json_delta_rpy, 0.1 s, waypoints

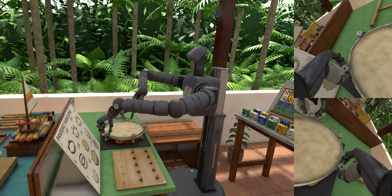R 547 -28 70, 0 0 -100, 100 -4 0, 32, tips 14 23 124, 23 70 125, 6 70 125, -10 42 59, -22 40 53. L 694 201 71, 0 0 -100, -81 58 0, 32, tips 15 -24 124, 24 -70 125, 6 -71 125, -10 -40 59, -22 -41 53. Base. Camera 652 1300 581, -17 -95 -26, -99 17 4

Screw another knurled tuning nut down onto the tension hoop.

{"right": {"position": {"x": 0.0, "y": -0.3, "z": 0.6}, "rotation": {"roll": 0.4, "pitch": 0.3, "yaw": 29.5}, "grip": 0.35, "thumb": {"thumb_x": 0.1, "thumb_y": -0.8, "thumb_z": 0.0}, "index": {"index_x": 0.0, "index_y": 0.3, "index_z": 0.0}, "middle": {"middle_x": 1.0, "middle_y": 0.9, "middle_z": 0.0}, "ring": {"ring_x": 0.0, "ring_y": -2.6, "ring_z": 3.9}, "little": {"little_x": 0.9, "little_y": -1.0, "little_z": 5.7}}, "left": {"position": {"x": -0.2, "y": -0.5, "z": -0.5}, "rotation": {"roll": -0.3, "pitch": 0.2, "yaw": 28.3}, "grip": 0.34, "thumb": {"thumb_x": 0.0, "thumb_y": 0.7, "thumb_z": 0.0}, "index": {"index_x": 0.0, "index_y": -0.4, "index_z": 0.0}, "middle": {"middle_x": 0.0, "middle_y": -0.6, "middle_z": 0.0}, "ring": {"ring_x": 0.0, "ring_y": -0.2, "ring_z": 3.5}, "little": {"little_x": 0.4, "little_y": 0.8, "little_z": 3.8}}, "base": {"forward": 0.0, "left": 0.0, "turn_left": -0.1}}
